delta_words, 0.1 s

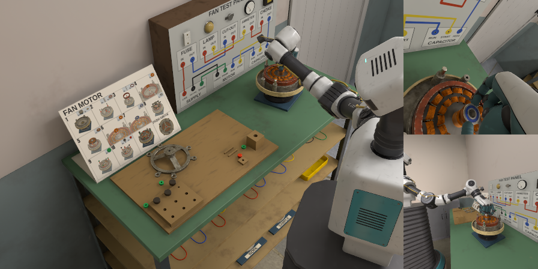R 297 946 1451, -2 100 1, 29 0 96, 14, tips 17 26 107, 17 66 108, 6 45 62, -10 43 56, -22 41 51. Base. Camera 1098, -3 67 74, 100 4 0

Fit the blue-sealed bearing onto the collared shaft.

R down 4 near 1 close 14t500511495i502487494m500500500r500500500l501499501 B500500500
